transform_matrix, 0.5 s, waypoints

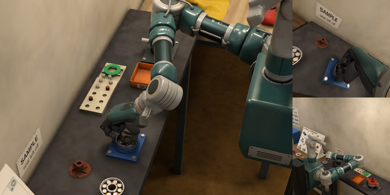R 430 101 32, 6 9 -99, 100 -7 5, 13, tips 17 26 106, 18 65 108, 6 44 73, -10 42 64, -21 39 57. Camera 81 957 1025, 22 -71 -67, -95 -31 1
matrix: 0.068 0.996 0.058 0.430 0.993 -0.073 0.095 0.101 0.098 0.051 -0.994 0.032; gripper: 0.013; thumb: 0.017 0.026 0.106; index: 0.018 0.065 0.108; middle: 0.006 0.044 0.073; ring: -0.010 0.042 0.064; little: -0.021 0.039 0.057

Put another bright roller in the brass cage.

matrix: 0.068 0.996 0.059 0.437 0.993 -0.073 0.094 0.091 0.098 0.052 -0.994 0.045; gripper: 0.014; thumb: 0.017 0.027 0.107; index: 0.018 0.065 0.107; middle: 0.006 0.044 0.074; ring: -0.010 0.042 0.065; little: -0.021 0.039 0.059
